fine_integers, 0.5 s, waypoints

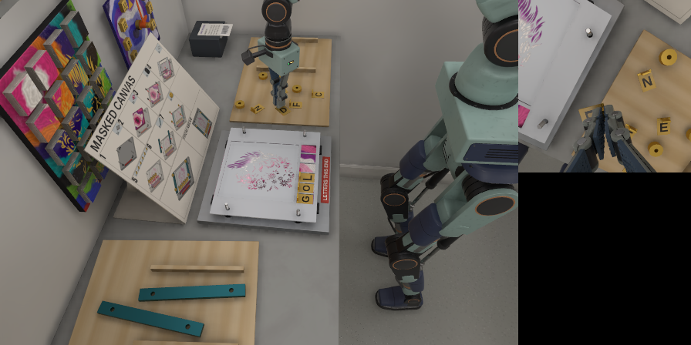R 513 -62 98, 1 -2 -100, 69 -73 2, 3. Base. Camera 435 742 799, 12 -61 -78, -99 -11 -6
51285,-6242,9848,28957,11479,11,291,0,0,0

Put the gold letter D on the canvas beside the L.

46106,7787,9830,24019,19123,-167,0,-12,22,0
